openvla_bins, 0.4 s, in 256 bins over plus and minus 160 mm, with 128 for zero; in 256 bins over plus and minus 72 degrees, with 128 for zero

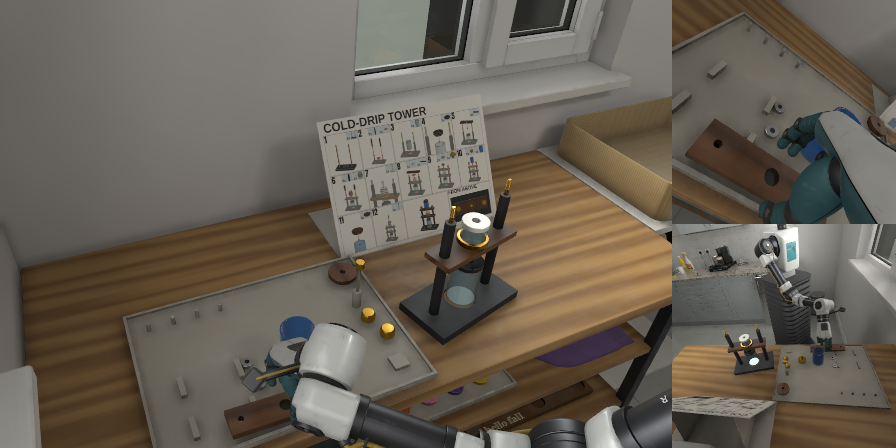R -80 274 929, -10 82 57, -43 -55 72, 60, tips 15 10 124, 24 84 126, 6 84 126, -10 40 66, -22 39 60. Base. Camera 825, 4 -80 -60

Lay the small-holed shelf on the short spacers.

128 134 132 128 128 128 158 128 128 128 128 128 128 128 128 128 128 128 128 128 128 128 128 128 128
